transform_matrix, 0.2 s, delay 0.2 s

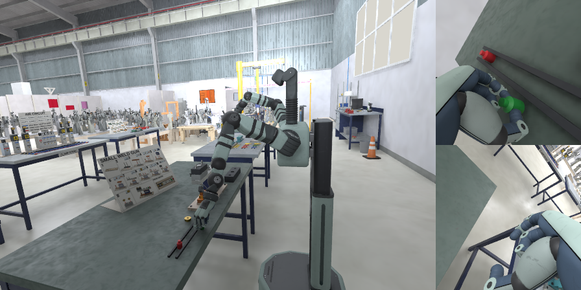R 510 -408 314, 0 0 -100, 98 -20 0, 26, tips 13 13 91, 13 66 91, 5 37 62, -8 34 55. L 400 568 9, 1 0 -100, -27 -96 0, 6, tips 15 -25 90, 15 -51 91, 5 -36 57, -8 -34 51. Base. Camera 50 1348 518, 31 -93 -19, -95 -31 -6
right matrix: 0.198 0.980 0.003 0.510 0.980 -0.198 -0.003 -0.408 -0.002 0.004 -1.000 0.314; gripper: 0.026; thumb: 0.013 0.013 0.091; index: 0.013 0.066 0.091; middle: 0.005 0.037 0.062; ring: -0.008 0.034 0.055
left matrix: 0.964 -0.267 0.009 0.400 -0.267 -0.964 -0.003 0.568 0.009 0.000 -1.000 0.009; gripper: 0.006; thumb: 0.015 -0.025 0.090; index: 0.015 -0.051 0.091; middle: 0.005 -0.036 0.057; ring: -0.008 -0.034 0.051
base: 0.000 0.000 0.000

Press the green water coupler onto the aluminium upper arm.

right thumb: 0.013 0.012 0.091; ring: -0.008 0.034 0.056
left matrix: 0.957 -0.291 0.009 0.401 -0.291 -0.957 -0.004 0.564 0.010 0.001 -1.000 0.050; gripper: 0.000; thumb: 0.015 -0.030 0.088; index: 0.016 -0.045 0.088; middle: 0.005 -0.036 0.054; ring: -0.008 -0.035 0.048
